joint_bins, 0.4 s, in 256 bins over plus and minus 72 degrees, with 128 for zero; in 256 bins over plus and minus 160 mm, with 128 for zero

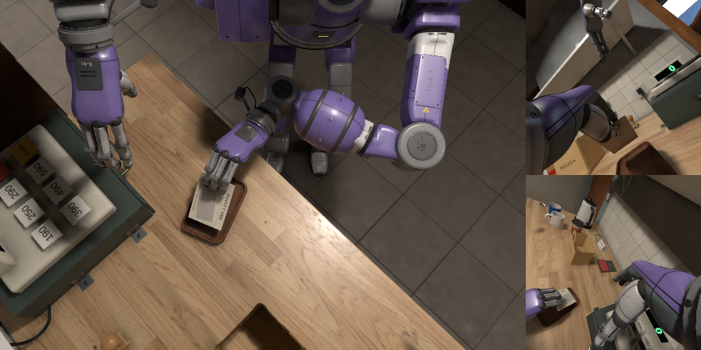R joints 39 122 26 99 117 -79 22, 433 -350 1224, 0 0 -100, 100 0 0, 96, tips 15 -12 123, 21 106 124, 4 106 125, -13 107 122. L joints 105 -1 -92 116 -16 -82 83, 451 -245 1007, 67 -44 -59, -49 34 -80, 0, tips 15 -40 124, 21 -52 125, 4 -51 125, -13 -48 121. Torso joints 345. Camera 712 -140 1804, -33 -1 -94, -1 100 0

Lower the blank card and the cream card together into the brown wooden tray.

128 128 128 128 128 128 128 255 128 128 128 128 128 128 128 128 128 128 128 128 128 128 129 125 128 131 128 0 128 128 128 128 128 128 128 128 128 128 128 128 128
